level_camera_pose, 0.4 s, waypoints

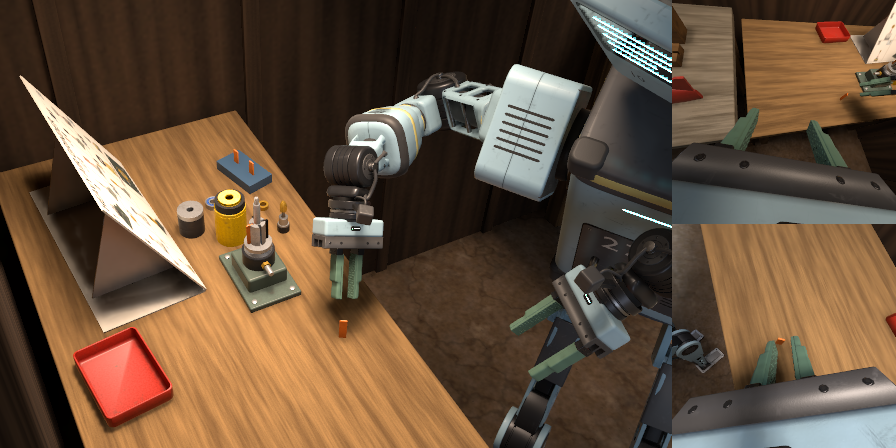R 54 987 897, -2 77 -64, -88 -32 -35, 21. L 297 852 678, -70 70 -12, -16 1 99, 68. Base. Camera 1078, 3 68 73, 100 -4 0
R513747474498577436412468465021 L574713420430570488484501599068 B500500500

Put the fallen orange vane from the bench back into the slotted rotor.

R513746473499584445463449422018
